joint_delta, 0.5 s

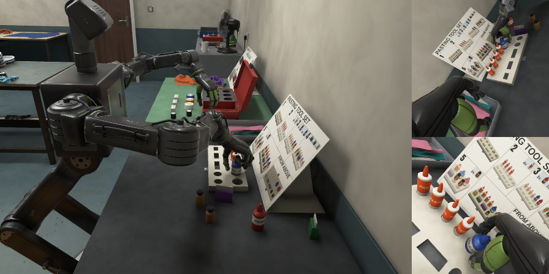R joints 91 27 -103 104 50 -64 77, 518 -28 62, 2 1 -100, 97 23 2, 49, tips 15 15 124, 24 78 125, 7 79 125, -10 40 65, -21 39 59. L joints 58 83 -45 119 96 -66 -4, 411 310 174, 1 0 -100, -78 63 -1, 43, tips 15 -17 124, 23 -76 126, 7 -76 126, -10 -40 66, -21 -39 60. Torso joints 358. Base. Camera 377 -928 620, 3 90 -44, 100 -2 2

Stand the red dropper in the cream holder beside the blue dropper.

R570519528512594471458504t500498500i500502500m500502500r500500500l500500501 L502499501500501497501501t500500500m500500500r500500500l500500500 T499 B500500500
